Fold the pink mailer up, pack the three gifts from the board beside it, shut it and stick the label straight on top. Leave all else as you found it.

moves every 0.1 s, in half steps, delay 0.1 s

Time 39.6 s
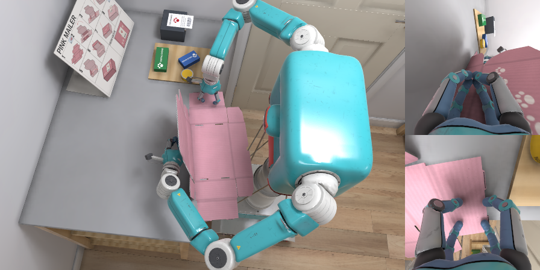C565 R522812439500600499577500564051t500468623i533500623m500532623r464500623e553748504 L488798379508532594447421532004t500508623i509500624m500491624r491500624e528769275

Rr513500499 L497514429511496502500
Rr514500499 L501510454506498501500
Ri498500501 L500502484
Rm500499500r515500498
hold
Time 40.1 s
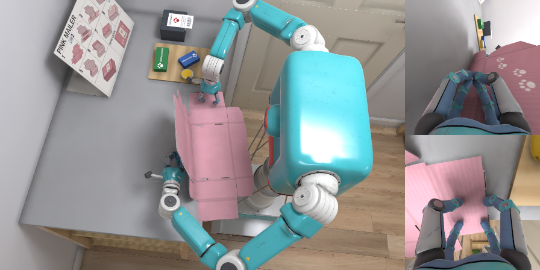C565 R522812439500600499577500564051t500468623i533500623m500532623r465500624e553748504 L488800366505527596447419526004t500508623i509500624m500491624r491500624e536773266

R500520504502500501500m500500501 L498500499
R501506503502492501500m500500501 L496498463496494502500
R503488499500484500500t500498501i501500501m500502501r498500500 L495498416493486505500
R504474493500474500500t500496501i505500501m500506501r488500501 L499496389492484502500
R504462484499466502500t500499500i502500500m500502500r490500501 L504494385492486498500
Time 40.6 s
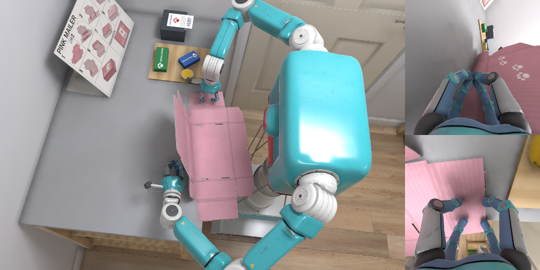C565 R522811439500600500572500570052t500467623i532500624m500532624r476500622e553747504 L487800354498531595447419525004t500508623i509500624m500491624r491500624e540771259

R503464458500456500500t500495500i507500500m500507500r487500501 L506494388491488492500
R502470425500446500500t500499499i502500499m500501499r495500500 L509494392492490486500
R499476401500442500500t500493500i508500499m500507499r490500500 L513496406494490483500
R499482389500440500500t500498500i502500500m500502500r497500500 L516496419495490481500
R498490386500434500500t500492500i508500500m500508500r491500500 L521496436495490481500
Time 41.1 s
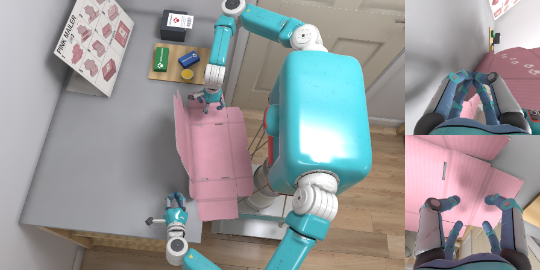C565 R522804421499600500532500595064t500461623i539500623m500538623r462500623e542746494 L489799326492539592436427525004t500508623i509500624m500491624r491500624e553761243

R497496385500430500500t500498500i502500500m500503500r497500500 L528496447494490478500
R495502384500426500500t500493500i508500500m500508500r492500500 L537496456494488474500
R496506387500424500500t500498500i503500500m500503500r497500500 L542496462495488472500
R495508389500426500500t500495500i506500500m500506500r494500500 L546498469497488473500
R495510391500432500500t500498500i502500500m500502500r498500500 L546496476496486475500
